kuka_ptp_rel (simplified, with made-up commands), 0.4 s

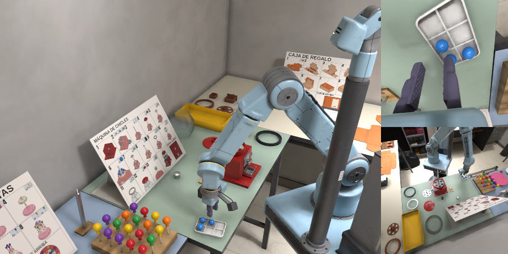R joints -81 37 -8 116 3 33 21, 175 437 63, -1 -1 -100, -57 82 0, 28. Torso joints 511. Base. Camera -616 843 918, 80 -33 -50, -38 -92 0

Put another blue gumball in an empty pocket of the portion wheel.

PTP_REL {A1 -1.28, A2 0.38, A3 -0.22, A4 -0.06, A5 0.04, A6 -0.59, A7 1.30}
